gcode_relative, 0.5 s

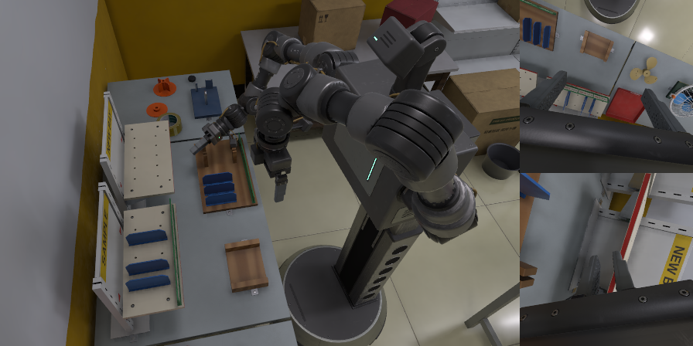R 493 -465 145, 89 29 -35, 19 47 87, 20. L 385 31 552, 0 0 -100, 0 100 0, 110. Base. Camera 612 548 1287, -22 -57 -79, -94 33 3

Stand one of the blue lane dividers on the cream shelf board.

T1 G91 G1 X-24.2 Y23.7 Z-2.8 A-16.2 B9.6 C5.1 S19.8
